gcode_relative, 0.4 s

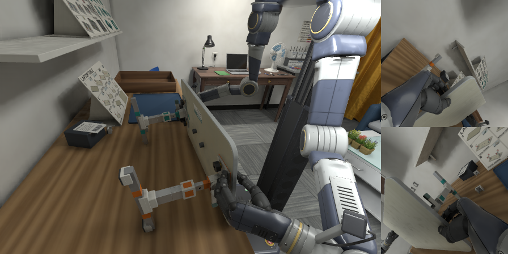R 413 -105 916, -14 99 -4, 99 13 -5, 10, tips 14 33 124, 20 59 125, 4 58 125, -14 57 122, -28 56 109. L 348 386 1007, 12 -99 5, -99 -11 5, 10, tips 15 -35 124, 21 -61 125, 4 -59 125, -13 -58 122, -28 -58 109. Base. Camera 482 657 1298, -11 -86 -51, -99 9 5

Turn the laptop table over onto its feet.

T1 G91 G1 X0.0 Y0.1 Z-0.4 A0.1 B-0.2 C0.0 S18.1
T1 M100 (thumb) -1.5 -18.6 5.3
T1 M100 (index) -2.0 15.9 4.6
T1 M100 (middle) -0.4 8.7 2.2
T1 M100 (ring) -0.2 5.5 0.1
T1 M100 (little) 0.0 5.2 0.0
T2 G91 G1 X-0.3 Y0.0 Z-0.4 A0.1 B-0.2 C0.0 S18.7
T2 M100 (thumb) 1.3 19.6 5.5
T2 M100 (index) 0.2 -14.9 3.4
T2 M100 (middle) -0.3 -9.9 2.4
T2 M100 (ring) -0.2 -5.8 0.4
T2 M100 (little) 0.1 -5.3 0.1
